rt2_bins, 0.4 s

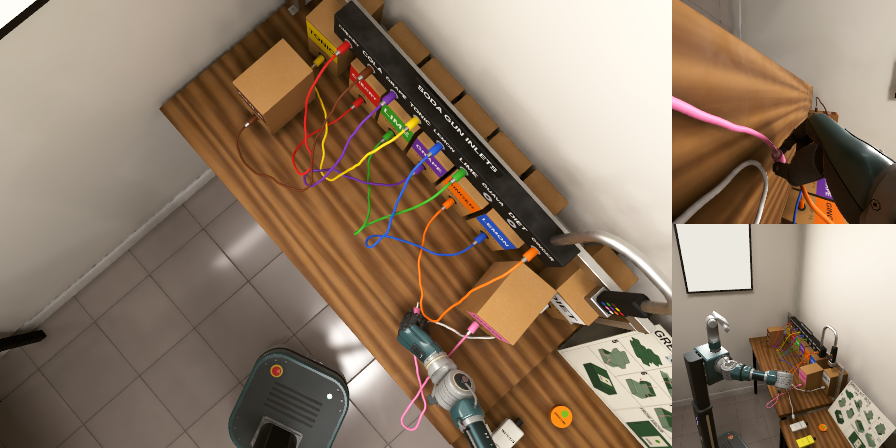R 549 -158 31, 71 11 -69, -15 99 0, 5, tips 14 32 125, 16 58 126, 6 44 64, -10 42 57, -22 41 51. Base. Camera 569 88 1338, 8 3 -100, 43 -90 1

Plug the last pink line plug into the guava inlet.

0 124 128 129 128 128 127 255 128 128 128 128 128 128 128 129 127 127 129 127 128 128 128 128 128 128
